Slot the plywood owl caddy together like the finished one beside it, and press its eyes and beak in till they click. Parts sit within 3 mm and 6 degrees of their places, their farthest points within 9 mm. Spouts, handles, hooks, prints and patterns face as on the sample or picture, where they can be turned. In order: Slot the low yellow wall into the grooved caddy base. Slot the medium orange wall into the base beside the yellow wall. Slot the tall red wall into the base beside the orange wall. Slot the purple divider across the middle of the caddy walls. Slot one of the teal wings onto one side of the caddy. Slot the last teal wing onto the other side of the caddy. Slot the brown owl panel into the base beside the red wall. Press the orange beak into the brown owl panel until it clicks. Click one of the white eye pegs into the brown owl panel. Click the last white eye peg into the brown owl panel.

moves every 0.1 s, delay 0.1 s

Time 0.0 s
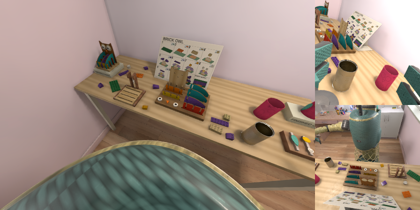C552 R641577266464514592592490537112e626614107 E537551

hold
B498500504
B493500513
R499499500 B487500527
R498499501 B480499540
B474499552
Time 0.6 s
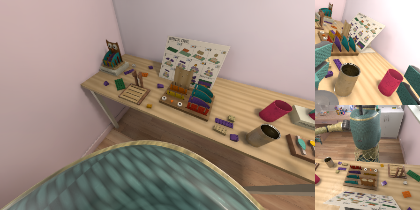C552 R641577266464513592592490537112e625614106 E537551

B470498560
R499499501 B466498568
B463498572
B462497575
B462497577
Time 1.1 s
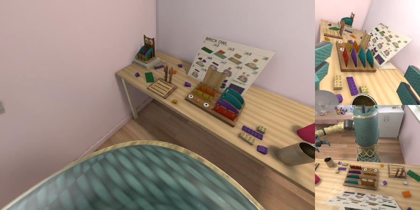C552 R641577267464514592592490537112e624613105 E537551

B463497573
B465498567
B469498559
B474498551
R500501500 B480499541
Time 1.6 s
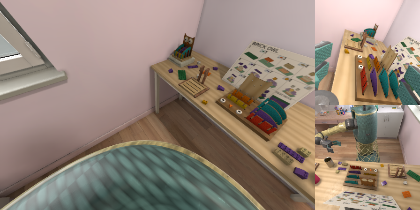C552 R641577267464514592592490537112e625613106 E537551

B486499527
R500500499 B493499514
R501500499
hold
hold
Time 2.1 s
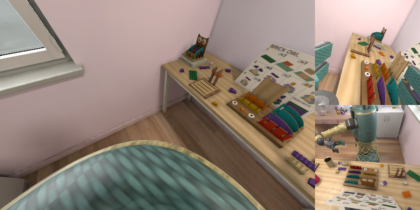C552 R641578266464514592592490537112e626614107 E537551

hold
E497499
E480492
E450479
E415465
E388454
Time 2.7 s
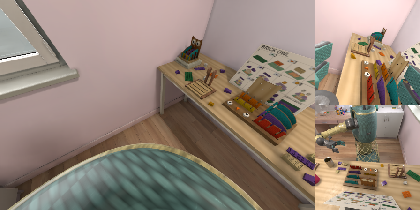C550 R638578276458514590589490544112e634614116 E533549

E375449
E381451
E403460
R500500499 E439474
hold
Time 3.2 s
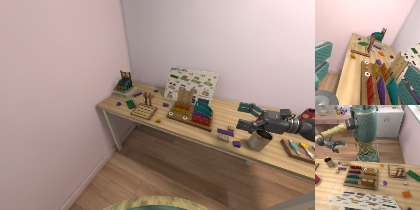C536 R587583345415514550549490586112e675620211 E498535

hold
hold
hold
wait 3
R499499500
R499497501
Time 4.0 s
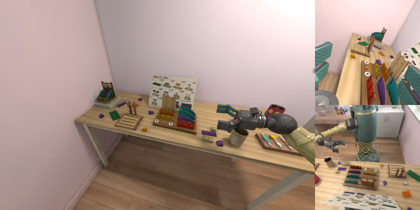C533 R575585354410514541540490591112e675621230 E492533

R498495502501500501500
R497493503502499502500e502495503
R496491503502499503500e503492503
R495488504502499504500e503490506
R495485506502499505500e504489507
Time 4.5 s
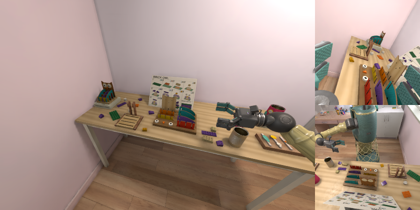C533 R573581355409509540539489591112e676619231 E492533

R495483507503500505500e504487507
R495482509503500506500e504486509
R495480510503500506500e503488512
R494479513503501507500e503485514
R495478515503502507500e504482513
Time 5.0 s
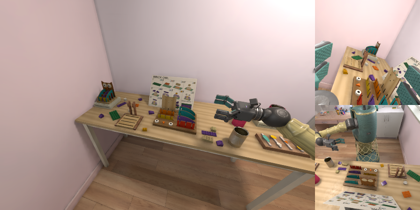C533 R571571360408498540540488591112e678612236 E492533

R495478517503502507500e504481515
R495478519502503508500e503480516
R495479523501504508500e503479517
R495479525501506507500e502479519
R494481527500507506500e501478520
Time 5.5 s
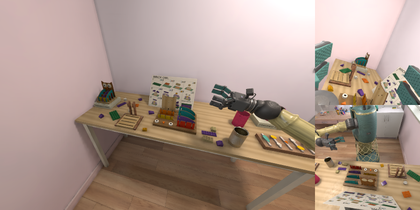C533 R569560371412484544546491588112e680601245 E492533

R495484529499507506500e501477520
R495487532498508505500e499476523
R494491534497509504500e498477525
R493493535496509503500
R492499536494509501500
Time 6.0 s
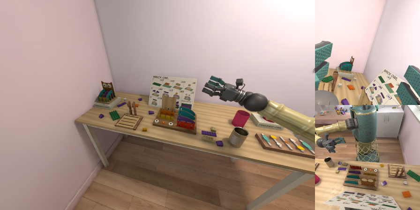C533 R566552388421478557558498581112e680588257 E492533

R491503535493510499500
R489508535492510498500
R487513534491509496500
R485518532489508495500
R484521529488507493500e490478528
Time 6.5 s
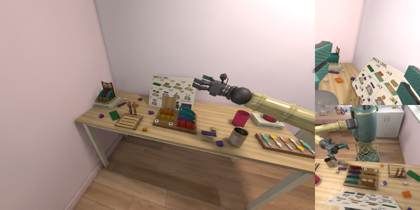C533 R561556407430490571571507570112e677575272 E492533

R482525525488505492500e488479529
R478531522486504490500e486479531
R477532519486503489500e485481531
R477531514487501489500e485482529
R477531510487499488500e484481528
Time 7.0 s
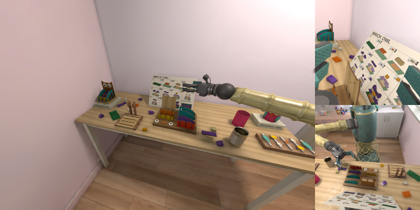C533 R550571420436518575577511563112e671564288 E492533

R477530508488498486500e482482529
R477526507489496483500e481484530
R478521505490493482500e479483530
R478517503492491483500e479484528
R478513501493490484500e480487526
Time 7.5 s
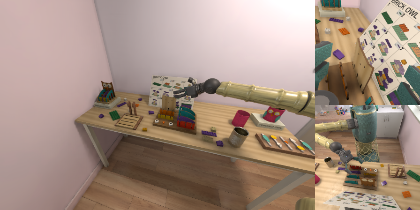C533 R539586424441550563574503567112e661555304 E492533

R478512498493489486500
R478511495493488487500
R478508493494488489500
R478506491494487490500
R480505490495487491500
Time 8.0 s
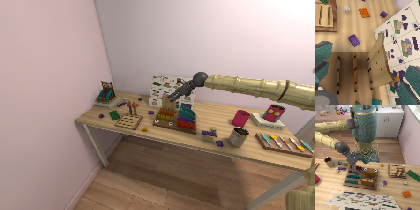C533 R527592422444570543558496582112e650548317 E492533

R481504490495488493500
R483502490495489495500
R485501490496490496500
R486501491496491496500
R488500492497492497500
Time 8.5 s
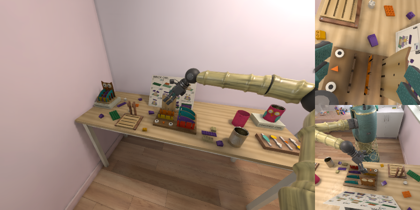C533 R518593417445579525539498592112e642546325 E492533

R490500493498493498500
R493500494498495499500
R496500497498497499500e495496503
R497500499
hold
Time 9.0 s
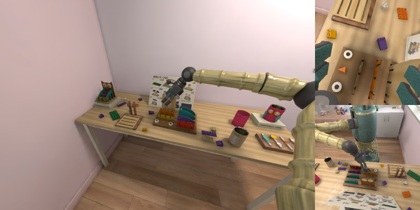C533 R514593414445582517529500596112e638545328 E492533

hold
hold
R501506499500500500460
R502514498500500500460
R504525498500500500460
R504533498501500500460
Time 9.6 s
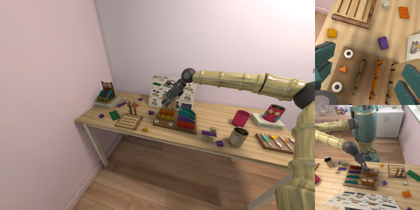C533 R514596414445582517529500596096e639545329 E492533

R504536498501500500460
R503534498500501500466
R502526499
R500517499
R499508499
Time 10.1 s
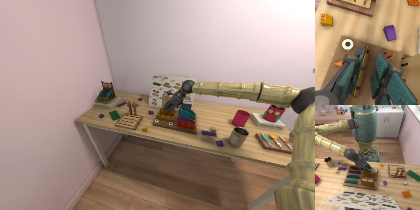C533 R516614413445582517530500595024e640551329 E492533

hold
hold
R500499500
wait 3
R499499499
hold
hold
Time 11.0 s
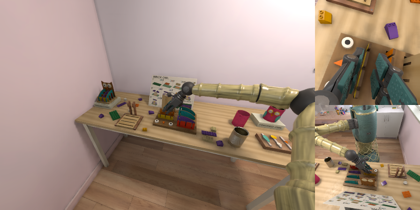C533 R516616413445582517530500595024e641552329 E492533

hold
R501509500
R502518499
R502525499
R501526500
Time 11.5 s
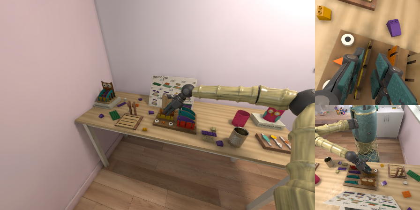C533 R517621413445582517530500595024e641553329 E492533

R500521500
R500515500
R500508499
hold
hold
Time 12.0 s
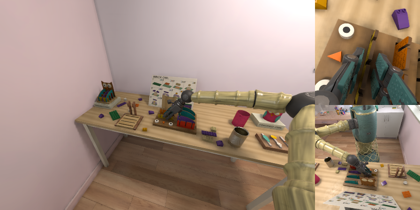C533 R517629413445582517530500595023e641557330 E492533

R499499500500500500476
hold
hold
hold
hold
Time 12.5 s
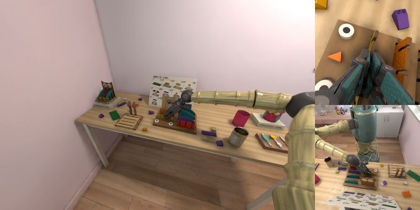C533 R517629413445582517530500595005e641557331 E492533

hold
R500493500
R500484500
R500472500
R496466499
R479468495
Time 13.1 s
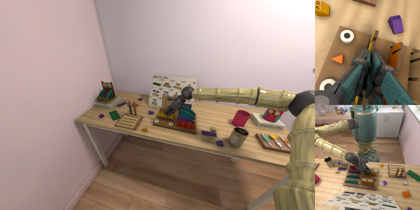C533 R517621413445582518530500595005e641555329 E492533

R461477491
R449487489
R446493489
R446497488500499501500
R446499488501498501500
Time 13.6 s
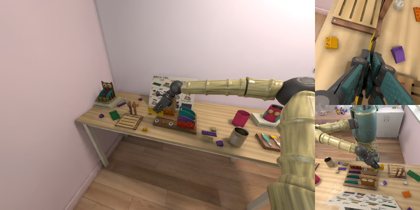C533 R494612408446582517530500595005e629545337 E492533

R446500487
R445500487500499500500
R445501487500499500500
R446503488
R447505488500499501500
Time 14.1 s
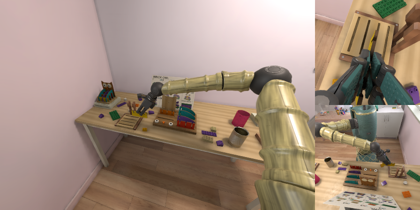C533 R465612402445582516527500596005e607538348 E492533

R449508488
R457513490
R468515493
R481514496501499500500
R491511498
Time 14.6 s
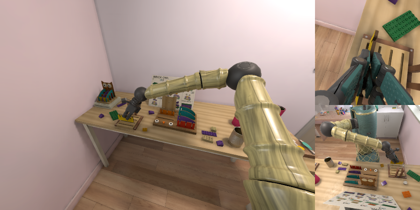C533 R442619397445582515526500596005e585536356 E492533

R497506499
hold
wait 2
R501499500
R501503500
R501510501500501501500
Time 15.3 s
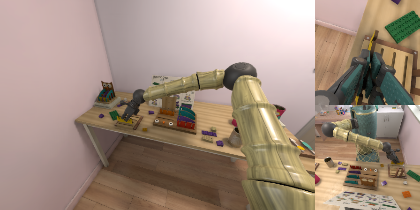C533 R441621397444582515526500597005e583536357 E492533

R500515501
R500514500500500501500
R500511500500500501500
R500508500500500500500
R499508500500500499500
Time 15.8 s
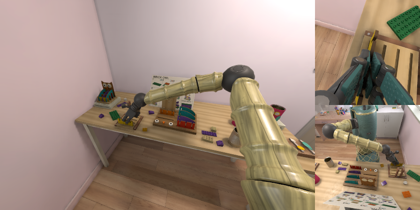C533 R441627397443581516526500596005e582539358 E492533

R499508500
R499508500
R499506500499500499500
hold
hold
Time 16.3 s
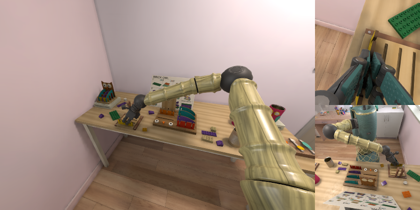C533 R441629397444581515526500596005e581540359 E492533

hold
R500502500500500500510
R500501500
hold
R500499500
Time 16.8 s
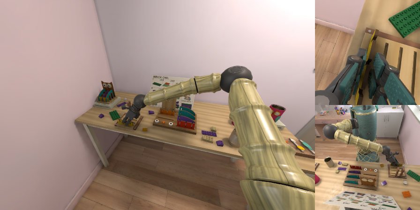C533 R441630397444582515526500596016e581540359 E492533

hold
hold
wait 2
R500493500
R500485500
R500474500
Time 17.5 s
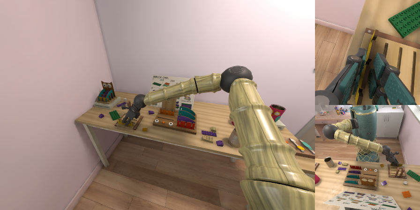C533 R441629397444582515526500596016e582540359 E492533

R502468501
R516468506
R533473512500500500508
R545480516500501500500
R547487517
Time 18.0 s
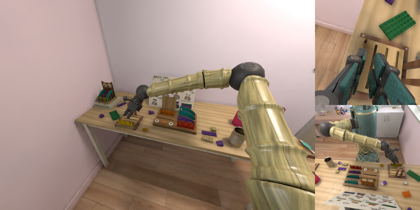C533 R448614400444582515527500596019e591536355 E492533

R547492517
R549494518500501500500
R552494519
R551494519500501500500
R549495518
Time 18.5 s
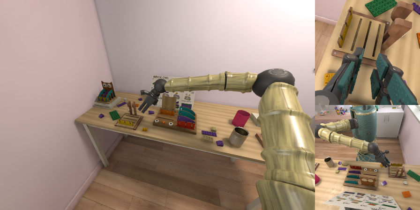C533 R475608409444581517528500596024e613541346 E492533

R549496518499501499500
R550496518
R550498518500501500500
R549501518
R547504518500501500500
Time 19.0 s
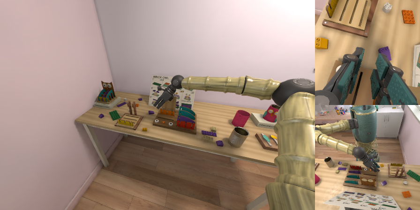C533 R502606419444581517530500595024e630548337 E492533

R539509514
R529512511
R517512506
R507510502
R501506500
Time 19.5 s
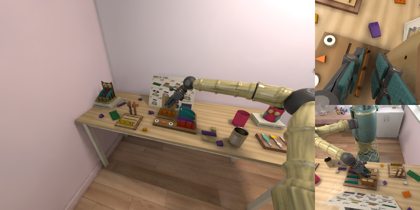C533 R521611426444581518531500595024e638554332 E492533

R500502500
hold
hold
R498509500
R497519500501500499500
